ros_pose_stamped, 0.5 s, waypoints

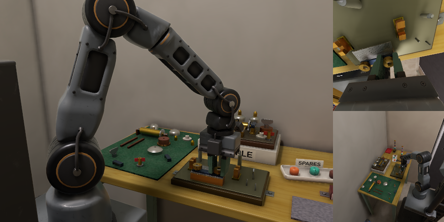R 331 -240 927, 0 0 -100, -6 -100 0, 22. Base. Camera -324 -426 1261, 86 45 -25, 46 -89 -1
pose: {position: {x: 0.3309, y: -0.2399, z: 0.9268}, orientation: {x: 0.999, y: -0.032, z: 0.002, w: 0.001}}
gripper: {position: 0.0224}
base: {forward: 0.0000, left: 0.0000, turn_left: 0.000}

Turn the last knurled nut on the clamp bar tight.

pose: {position: {x: 0.3299, y: -0.2410, z: 0.9276}, orientation: {x: 0.965, y: -0.262, z: 0.001, w: 0.001}}
gripper: {position: 0.0324}
base: {forward: -0.0001, left: 0.0000, turn_left: -0.001}
